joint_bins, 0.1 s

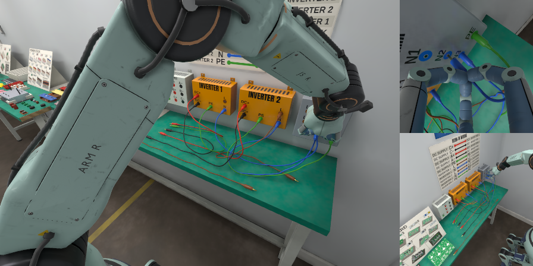R joints 34 27 87 49 33 109, 589 -303 158, 60 -1 -80, -80 -5 -60, 0, tips 0 -6 131, 8 4 134, -8 4 134. Torso joints 189. Camera -2 -275 519, 66 47 -58, 55 -84 -6

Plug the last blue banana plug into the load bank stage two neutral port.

128 129 126 127 128 130 6 128 128 128 128 128 128 128 128 128 128
